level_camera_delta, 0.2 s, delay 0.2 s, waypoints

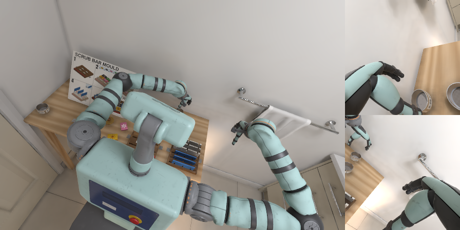R 436 577 401, 0 100 0, 36 0 93, 81, tips 13 -10 103, 18 89 104, 3 90 105. L 252 755 697, 0 100 0, -80 0 -61, 70, tips 13 2 104, 18 -80 105, 4 -81 105. Base. Camera 893, 18 77 62, 97 -23 0

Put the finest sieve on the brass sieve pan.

R500500500500500500500 L500518508499518500499t500501500i500500500 B499500500
